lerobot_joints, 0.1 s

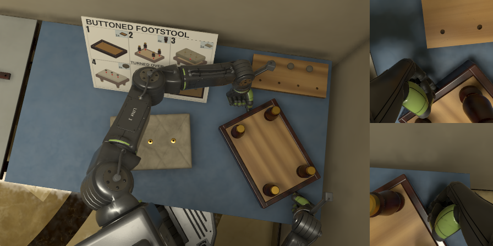R joints 23 11 -29 91 17 -86 98, 506 -77 30, 5 64 -77, 48 -69 -54, 0, tips 21 44 80, 16 54 126, 7 44 75, -10 40 66, -22 39 60. L joints 52 43 -66 66 81 -72 100, 524 253 30, -7 -78 -63, -9 -62 78, 0, tips 21 -44 81, 16 -53 126, 6 -44 74, -10 -40 66, -22 -39 60. Torso joints 453. Base. Camera 193 134 1236, 9 15 -98, 87 -50 0
{"right_j1.pos": 23.4, "right_j2.pos": 11.2, "right_j3.pos": -29.1, "right_j4.pos": 90.6, "right_j5.pos": 16.5, "right_j6.pos": -86.2, "right_j7.pos": 98.3, "right_grip.pos": 0, "right_thumb_x.pos": 21.0, "right_thumb_y.pos": 44.0, "right_thumb_z.pos": 80.3, "right_index_x.pos": 16.5, "right_index_y.pos": 53.6, "right_index_z.pos": 126.2, "right_middle_x.pos": 6.5, "right_middle_y.pos": 43.6, "right_middle_z.pos": 74.6, "right_ring_x.pos": -10.1, "right_ring_y.pos": 39.9, "right_ring_z.pos": 66.4, "right_little_x.pos": -21.9, "right_little_y.pos": 38.9, "right_little_z.pos": 59.7, "left_j1.pos": 52.5, "left_j2.pos": 42.7, "left_j3.pos": -65.7, "left_j4.pos": 65.9, "left_j5.pos": 80.6, "left_j6.pos": -72.3, "left_j7.pos": 100.1, "left_grip.pos": 0, "left_thumb_x.pos": 21.2, "left_thumb_y.pos": -44.2, "left_thumb_z.pos": 80.6, "left_index_x.pos": 16.3, "left_index_y.pos": -53.0, "left_index_z.pos": 126.0, "left_middle_x.pos": 6.3, "left_middle_y.pos": -43.6, "left_middle_z.pos": 74.4, "left_ring_x.pos": -9.9, "left_ring_y.pos": -39.8, "left_ring_z.pos": 66.5, "left_little_x.pos": -22.5, "left_little_y.pos": -38.9, "left_little_z.pos": 60.1, "t1.pos": 453.1, "forward.pos": 0.0, "left.pos": 0.0, "turn_left.pos": 0.0}

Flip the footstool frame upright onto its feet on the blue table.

{"right_j1.pos": 23.8, "right_j2.pos": 9.7, "right_j3.pos": -30.0, "right_j4.pos": 89.3, "right_j5.pos": 16.5, "right_j6.pos": -85.3, "right_j7.pos": 98.6, "right_grip.pos": 0, "right_thumb_x.pos": 21.2, "right_thumb_y.pos": 43.8, "right_thumb_z.pos": 80.5, "right_index_x.pos": 17.5, "right_index_y.pos": 43.6, "right_index_z.pos": 123.2, "right_middle_x.pos": 6.5, "right_middle_y.pos": 43.6, "right_middle_z.pos": 74.5, "right_ring_x.pos": -10.2, "right_ring_y.pos": 39.9, "right_ring_z.pos": 66.3, "right_little_x.pos": -22.4, "right_little_y.pos": 39.1, "right_little_z.pos": 60.4, "left_j1.pos": 52.1, "left_j2.pos": 41.4, "left_j3.pos": -66.0, "left_j4.pos": 66.6, "left_j5.pos": 80.8, "left_j6.pos": -71.9, "left_j7.pos": 100.8, "left_grip.pos": 0, "left_thumb_x.pos": 21.0, "left_thumb_y.pos": -44.5, "left_thumb_z.pos": 80.7, "left_index_x.pos": 17.3, "left_index_y.pos": -45.0, "left_index_z.pos": 124.0, "left_middle_x.pos": 5.9, "left_middle_y.pos": -43.6, "left_middle_z.pos": 74.9, "left_ring_x.pos": -10.0, "left_ring_y.pos": -39.5, "left_ring_z.pos": 66.7, "left_little_x.pos": -22.5, "left_little_y.pos": -38.9, "left_little_z.pos": 60.0, "t1.pos": 452.8, "forward.pos": 0.3, "left.pos": 0.1, "turn_left.pos": 0.0}
